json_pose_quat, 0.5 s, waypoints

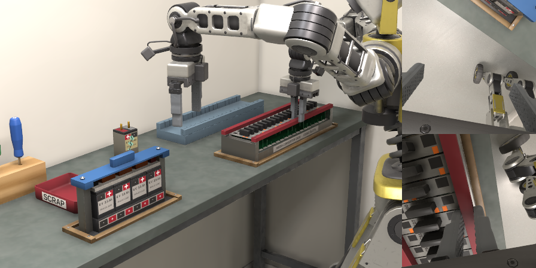R 294 -246 84, 1 -1 -100, -94 34 -1, 14. L 418 382 265, 0 0 -100, 0 -100 0, 110. Base. Camera -79 1699 687, 32 -89 -32, -94 -33 -1
{"right": {"position": [0.294, -0.246, 0.084], "rotation": [0.004, -0.574, 0.819, -0.006], "gripper": 0.014}, "left": {"position": [0.418, 0.382, 0.265], "rotation": [0.000, 1.000, 0.000, 0.001], "gripper": 0.110}, "base": [0.000, 0.000, 0.000]}

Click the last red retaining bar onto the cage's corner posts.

{"right": {"position": [0.295, -0.247, 0.087], "rotation": [0.003, -0.575, 0.818, -0.005], "gripper": 0.032}, "left": {"position": [0.419, 0.381, 0.265]}}
